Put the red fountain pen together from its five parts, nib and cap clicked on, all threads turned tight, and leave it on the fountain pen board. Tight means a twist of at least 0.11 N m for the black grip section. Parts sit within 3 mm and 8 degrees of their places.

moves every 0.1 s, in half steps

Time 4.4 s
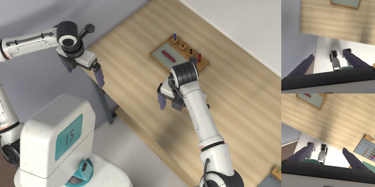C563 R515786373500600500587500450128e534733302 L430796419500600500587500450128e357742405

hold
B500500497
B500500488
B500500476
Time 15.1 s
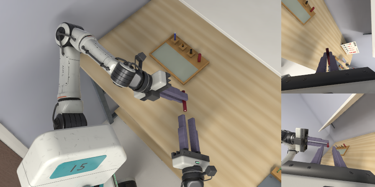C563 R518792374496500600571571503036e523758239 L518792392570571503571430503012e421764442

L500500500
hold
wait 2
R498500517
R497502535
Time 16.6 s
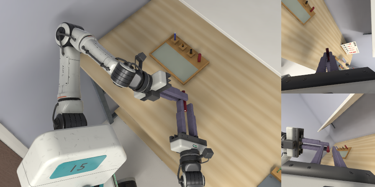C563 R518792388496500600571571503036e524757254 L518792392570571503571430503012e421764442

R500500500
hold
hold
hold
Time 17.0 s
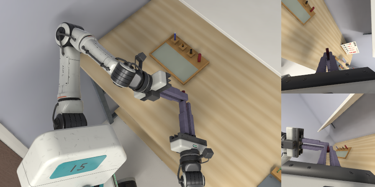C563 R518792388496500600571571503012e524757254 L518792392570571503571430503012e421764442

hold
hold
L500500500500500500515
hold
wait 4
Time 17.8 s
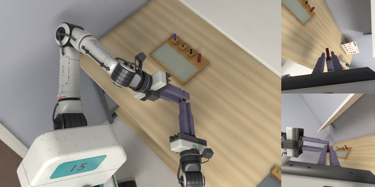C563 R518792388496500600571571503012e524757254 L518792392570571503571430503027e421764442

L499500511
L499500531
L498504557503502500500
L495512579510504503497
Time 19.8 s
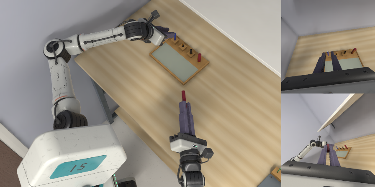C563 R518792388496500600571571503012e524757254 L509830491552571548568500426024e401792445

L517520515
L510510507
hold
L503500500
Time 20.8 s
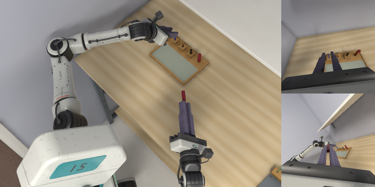C563 R518792388496500600571571503012e524757254 L513834494552570548568500426024e404791446

L518524517
L515520513
L509512508
hold
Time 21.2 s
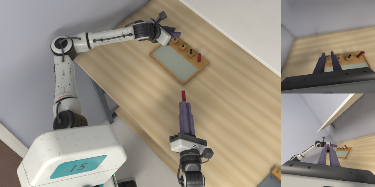C563 R518792388496500600571571503012e524757254 L516838496552570548568500426024e408789446

hold
L500498500498500501477
hold
hold
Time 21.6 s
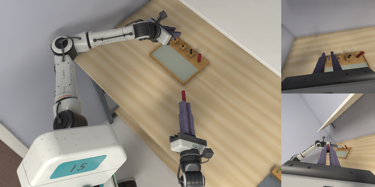C563 R518792388496500600571571503012e524757254 L516838496552571547568500426024e408789447

hold
hold
hold
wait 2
L499488498
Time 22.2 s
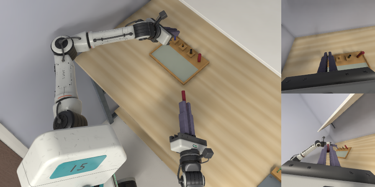C563 R518792388496500600571571503012e524757254 L516838496552571547568500426006e408789447

L499476498
L496470495497502500500
L491470489490502497500
L477468473478502497500
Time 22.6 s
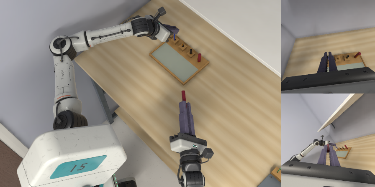C563 R518792388496500600571571503012e524757254 L515832495553572545567497426006e407789446

L466464456465502497500
L468462439454504495500
L480458427448506494500
L494458416448506494500
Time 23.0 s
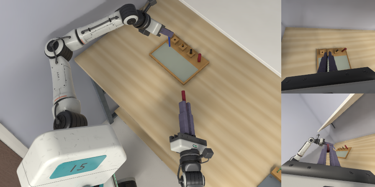C563 R518792388496500600571571503012e524757254 L509823483557580519564471429006e402790445

L508460408448504494500
L516458405448504494500
L517458407448506494500
L515458408448506494500
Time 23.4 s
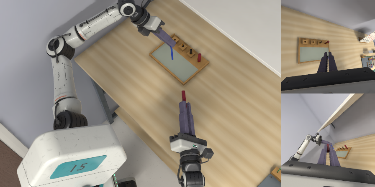C563 R518792388496500600571571503012e524757254 L511815465560579489561446442006e405788446

L515458408447506493500
L515456408447504493500
L515454408450504493500
L515452408450506493500
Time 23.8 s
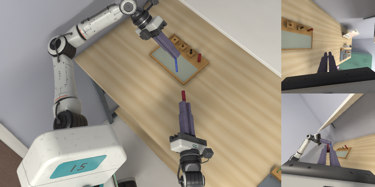C563 R518792388496500600571571503012e524757254 L515804442563563455555422470006e406788446

L516450412447506493500
L514454416450504493500
L510460422458504494500
L507474440475502497500
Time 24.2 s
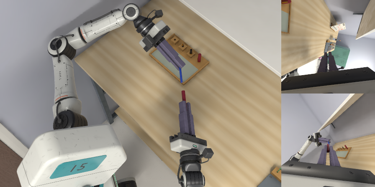C563 R518792388496500600571571503012e524757254 L518794423564539434551414498006e406789446

L502490460
L500498477497500500500
L500500490
L500502497
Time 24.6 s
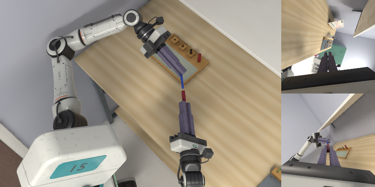C563 R518792388496500600571571503012e524757254 L518793417564535432550414502006e405789446

hold
hold
L500500500
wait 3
L501502492499502498500
L502504483497504500500
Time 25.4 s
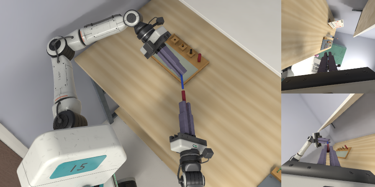C563 R518792388496500600571571503012e524757254 L518793416564535432550413502006e405789446

L503504480
L501502479
L501502474
L501502462499504498500
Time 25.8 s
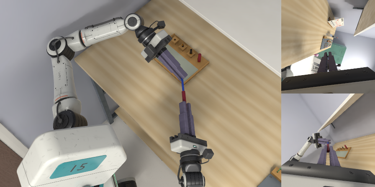C563 R518792387496500600571571503012e524757253 L519794413564535431550413503006e405789446

L503502458
L502500453498504501500
L500500454
L498500458
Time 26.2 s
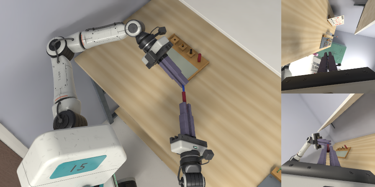C563 R518792387496500600571571503012e524757253 L520794405563534431550413503006e404790446

L497500470
L498500481
hold
hold
L498500497500502500500
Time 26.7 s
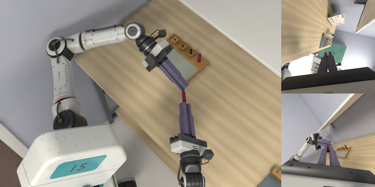C563 R518792387496500600571571503012e524757253 L519794403563534430550413503006e404790446

L498500504500500500520
L499500506
L500500503
hold
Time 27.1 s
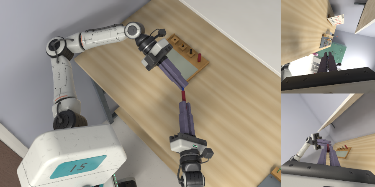C563 R518792388496500600571571503012e524757254 L519794404563534431550413503006e404790446

hold
hold
L500500503
L499500521
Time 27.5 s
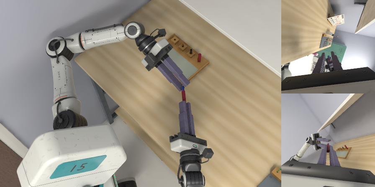C563 R518792388496500600571571503012e524757254 L519794404563534430550413503026e404790446

L499502541504500502500
L498520557520498503500
L499538564535496503497
L498544570544496504500
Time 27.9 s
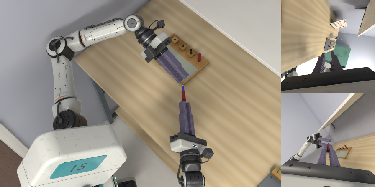C563 R518792388496500600571571503012e524757254 L519797414563542435551414495026e405789446

L499548571548496506500
L500550573550494507500
L499550574549494505500
L497548575549496505500
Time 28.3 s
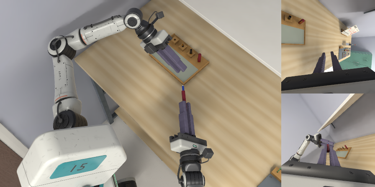C563 R518792388496500600571571503012e524757254 L518809432563567460556425463023e406789446

L497548575549496505500
L497546575550494507500
L497544575550494507500
L497544575549494505500
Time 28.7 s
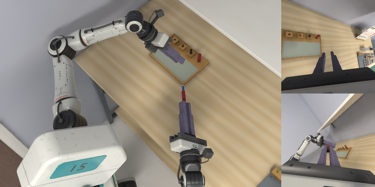C563 R518792388496500600571571503012e524757254 L517818446560578486560444443023e406789446

L497544578549494505500
L497542578549494505500
L495540576549494505500
L495540576549496505500
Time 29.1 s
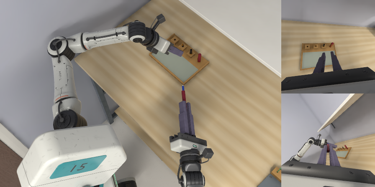C563 R518792388496500600571571503012e524757254 L516828465556580522565474428023e405790446

L499538574548496506500
L509542568539496505500
L521546560527496502500
L520540543516498501500
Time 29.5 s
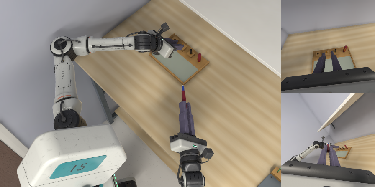C563 R518792388496500600571571503012e524757254 L518837479553572544567497426023e408791447

Re500500500 L517526522e517494502
L510514510
L506502505
L501504502
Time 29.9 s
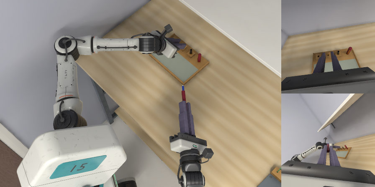C563 R518792388496500600571571503012e524757254 L521842484552570548567500426023e411790447

hold
hold
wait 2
L505512506
L511522514
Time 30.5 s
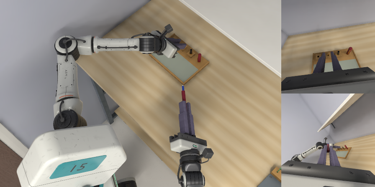C563 R518792388496500600571571503012e524757254 L521843484553570548567500426023e411790447

L513524517
L514518512
L508510507
hold
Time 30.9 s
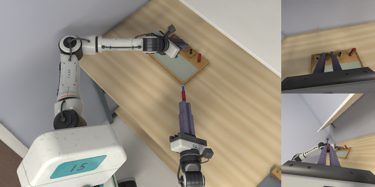C563 R518792388496500600571571503012e524757254 L524847487552571548567500426023e414790447

L500500500
L500500500500500500477
L500500500
hold
hold
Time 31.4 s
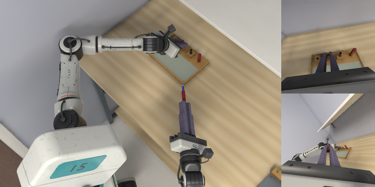C563 R518792388496500600571571503012e524757254 L524847487552571548567500426008e415790447

hold
hold
hold
hold
L500486500
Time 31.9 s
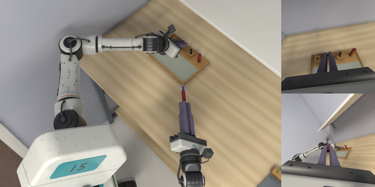C563 R518792388496500600571571503012e524757254 L524847487552571548567500426008e415790447

L500472500
L504464495
L509466488
L522466476
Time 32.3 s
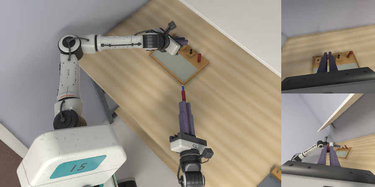C563 R518792388496500600571571503012e524757254 L525840486552571548567500426008e415789447

L533472464
L532484466
L527496472
L515502483
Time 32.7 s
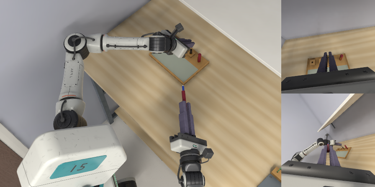C563 R518792388496500600571571503012e524757254 L531836480552571548567500426008e421787447

L507504492
Le504494499
L502500499
hold
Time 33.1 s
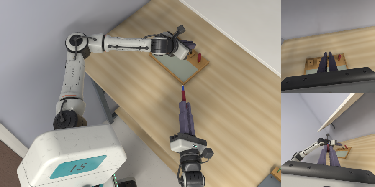C563 R518792388496500600571571503012e524757254 L532837478552571548567500426008e422787447

hold
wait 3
L500506500
L500512500500500503500
L500516500
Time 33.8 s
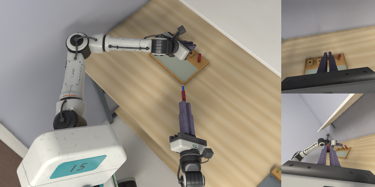C563 R518792388496500600571571503012e524757254 L532838478552571548567500426008e423787447

L500516500
L500518500
L499522498
L499524498
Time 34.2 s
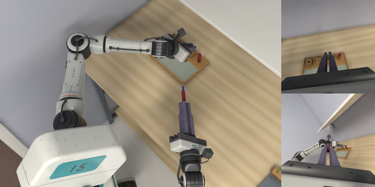C563 R517792387496500600571571503012e524757254 L533841478552570548567501426008e423787447

L497530500
L498530501
L498528501
L498520501
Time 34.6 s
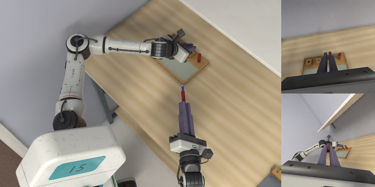C563 R517792387496500600571571503012e524757254 L533841478553570549567501426008e422788447

L497512500
L498504501
L500500500
L500496500
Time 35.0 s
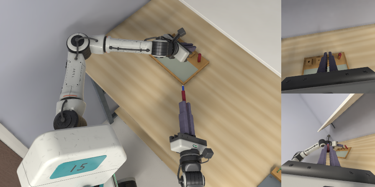C563 R518792388496500600571571503012e524757254 L533841478552571548567501426008e423788447

L500494500
hold
hold
L500498500
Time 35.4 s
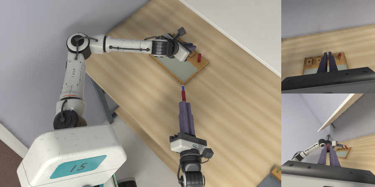C563 R518792388496500600571571503012e524757254 L532840478552571548567501426008e423787447

hold
hold
hold
L500504500
L500508500500500500515
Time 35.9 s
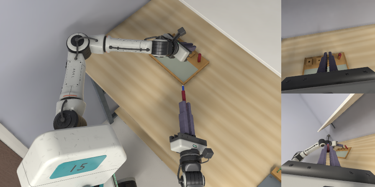C563 R518792388496500600571571503012e524757254 L532840478552571548567501426008e423788447

hold
hold
hold
hold
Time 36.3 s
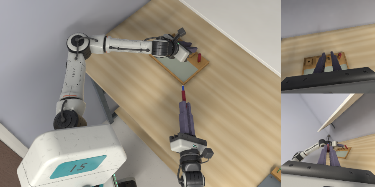C563 R518792388496500600571571503012e524757254 L532841478552571548567501426023e423788447

hold
L500502500
L498512501
L498522501502498499500
L498526501500498497500
